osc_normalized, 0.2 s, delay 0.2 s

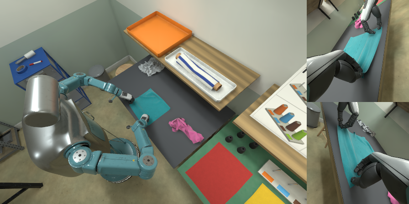R 440 -110 14, 0 0 -100, 79 61 0, 16, tips 15 32 124, 21 63 125, 4 63 125. L 440 121 32, 0 0 -100, -76 65 0, 0, tips 15 -44 122, 20 -54 124, 5 -52 123. Base. Camera 343 -572 1073, 21 47 -86, 79 -60 -13

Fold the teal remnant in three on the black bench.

[0.003, 0.005, 0.000, 0.000, 0.000, 0.000, 0.40, 0.000, -0.029, 0.007, 0.004, 0.031, 0.007, 0.000, 0.035, 0.006, 0.000, 0.000, 0.000, 0.000, 0.000, 0.000, 1.00, 0.000, 0.000, 0.000, 0.000, 0.000, 0.000, 0.000, 0.000, 0.000, 0.000, 0.000, 0.000]
